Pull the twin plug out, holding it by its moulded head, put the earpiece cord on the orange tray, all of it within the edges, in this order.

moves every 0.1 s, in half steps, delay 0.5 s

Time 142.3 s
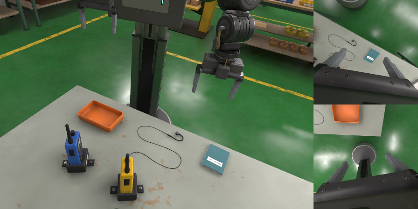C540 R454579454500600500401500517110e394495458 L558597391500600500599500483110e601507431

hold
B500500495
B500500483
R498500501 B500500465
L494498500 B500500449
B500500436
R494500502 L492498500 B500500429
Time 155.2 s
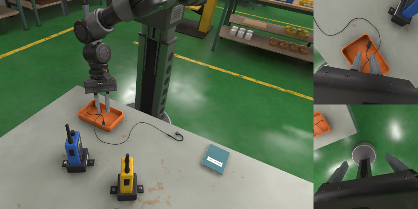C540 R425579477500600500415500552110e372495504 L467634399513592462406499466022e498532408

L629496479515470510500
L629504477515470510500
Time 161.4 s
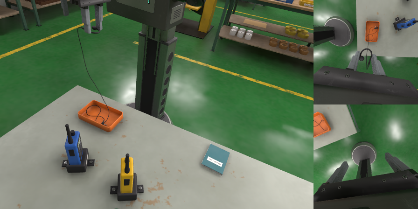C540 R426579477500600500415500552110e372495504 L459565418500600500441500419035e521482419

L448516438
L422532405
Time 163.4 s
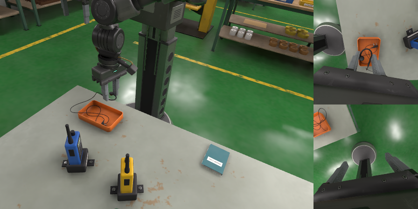C540 R426579477500600500415500552110e372495504 L476619401500600500438499421035e526516400

L499488459499502498500
L469490471499502498500
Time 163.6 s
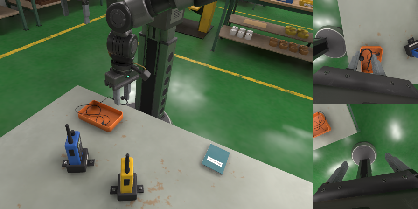C540 R426579477500600500415500552110e372495504 L486621399499600500438499422035e536518398

L452492482
L440498492498502501500
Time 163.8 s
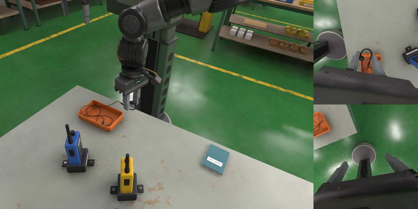C540 R426579477500600500415500552110e372495504 L495621392499600500437500423034e548520397

L434506501498502501500
L431524515
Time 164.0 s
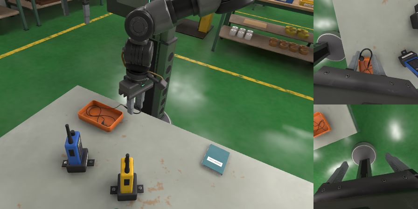C540 R426579477500600500415500552110e372495504 L496620389499600500436500423034e549520397

L431548527500502500500
L431578544e422550505
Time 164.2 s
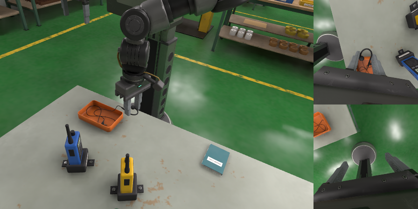C540 R426579477500600500415500552110e372495504 L493619386500600500436500423034e547519397

L432600556500502500500
L441604558
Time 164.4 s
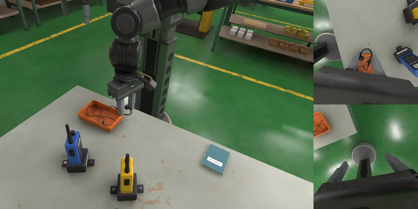C540 R426579477500600500415500552110e372495504 L487619386500600500435500424034e542520397

L454586550
L473552530
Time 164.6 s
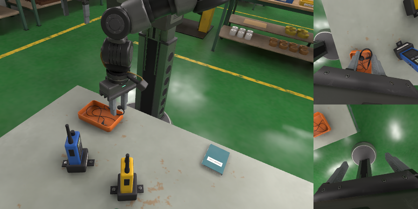C540 R426579477500600500415500552110e372495504 L479623388500600500435500424034e532523397

L489522513
hold
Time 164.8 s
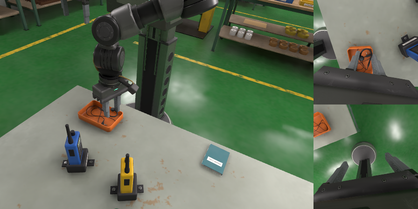C540 R426579477500600500415500552110e372495504 L475629391500600500434500425034e528526397

hold
hold
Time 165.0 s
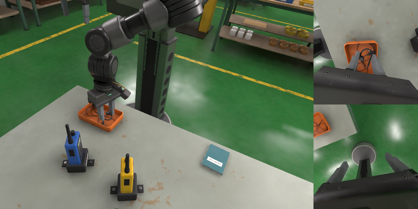C540 R426579477500600500415500552110e372495504 L469639397501600500434500425034e521533398

hold
hold
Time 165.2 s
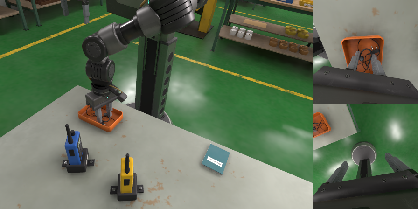C540 R426579477500600500415500552110e372495504 L467643399500600500434500425034e517538399

L500500500500500500511
hold
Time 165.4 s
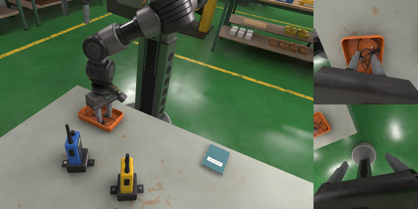C540 R426579477500600500415500552110e372495504 L467643400500600500434500425034e517538399

hold
hold
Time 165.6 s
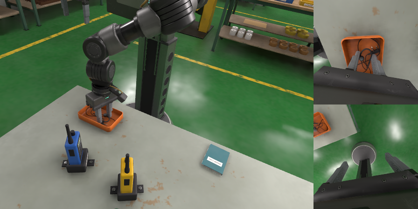C540 R426579477500600500415500552110e372495504 L467644400500600500434500425034e517538399

L500490500
L501466502
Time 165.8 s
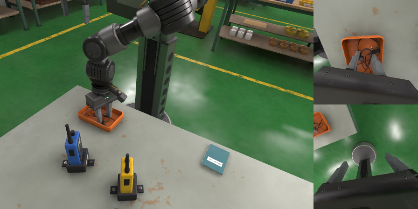C540 R426579477500600500415500552110e372495504 L467643400500600500434500425034e517538399

L497436505
L492410510e511436501
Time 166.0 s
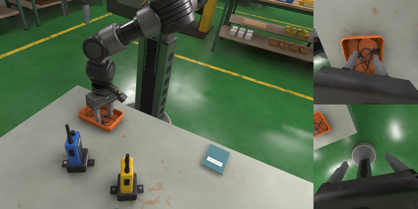C540 R426579477500600500415500552110e372495504 L467644399500600500434500425045e517538399

L489398520500500500540e504424507
L483394529500500500540
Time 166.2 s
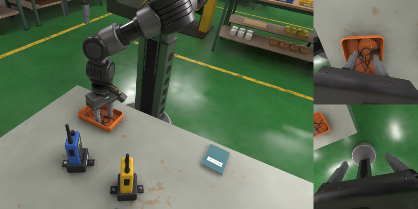C540 R426579477500600500415500552110e372495504 L467644399500600500434500425045e517538399

L479404537502502499540
L477422535502502499540
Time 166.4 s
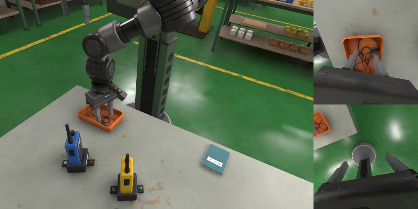C540 R426579477500600500415500552110e372495504 L467640400500600500434500425045e517537399

L481446530502500499528
L490474517
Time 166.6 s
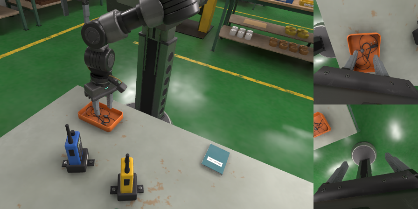C540 R426579477500600500415500552110e372495504 L466631401500600500434500425045e518531399

hold
hold
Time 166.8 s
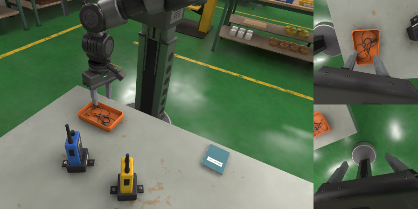C540 R426579477500600500415500552110e372495504 L464619404500600499434499425062e518521401

hold
hold
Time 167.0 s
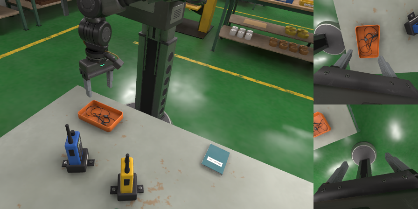C540 R426579477500600500415500552110e372495504 L462615407500600500434500425084e518519402

hold
hold
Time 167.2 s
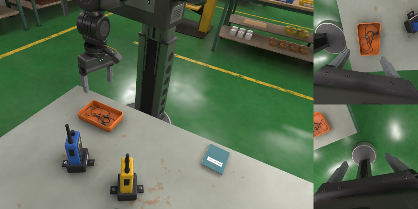C540 R426579477500600500415500552110e372495504 L461612408500600500434500425090e517517402

hold
hold
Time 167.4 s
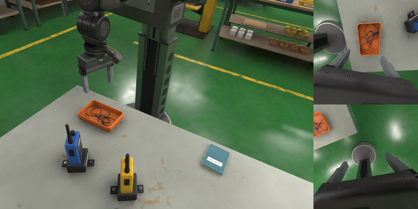C540 R426579477500600500415500552110e372495504 L461612408500600500434500425090e517517402

hold
hold
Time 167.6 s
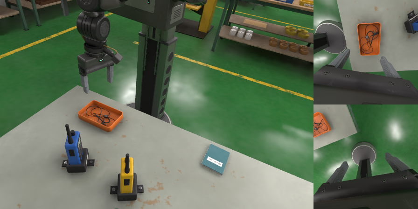C540 R426579477500600500415500552110e372495504 L461612408500600500434500425090e517517402

hold
hold
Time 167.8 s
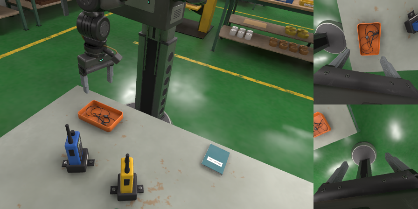C540 R426579477500600500415500552110e372495504 L461612408500600500434500425090e517517402

hold
hold
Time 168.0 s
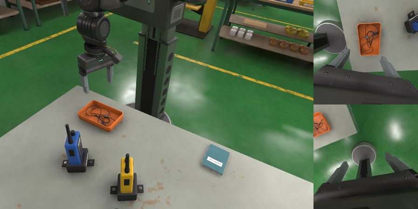C540 R426579477500600500415500552110e372495504 L462612408500600500434500425090e517517402

done
